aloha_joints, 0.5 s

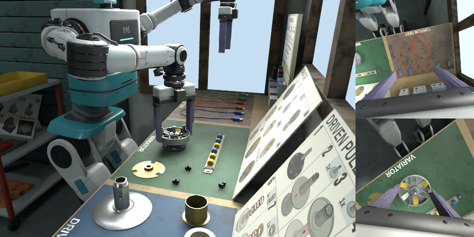R joints 85 42 -93 117 -96 86 -65, 389 -150 846, 0 0 -100, 64 76 0, 103. L joints 129 51 -110 91 -66 100 -142, 460 300 1081, 0 0 -100, 0 100 0, 128. Torso joints 324. Base. Camera 680 -951 1217, -31 89 -35, 94 33 0
[2.255, 0.882, -1.925, 1.589, -1.145, 1.752, -2.472, 1.00, 1.490, 0.732, -1.626, 2.041, -1.678, 1.502, -1.127, 0.81, 0.324, 0.000, 0.000, 0.000]

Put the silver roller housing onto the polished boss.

[2.255, 0.882, -1.925, 1.589, -1.145, 1.753, -2.472, 1.00, 1.491, 0.732, -1.625, 2.041, -1.676, 1.504, -1.127, 0.90, 0.324, 0.000, 0.000, 0.000]
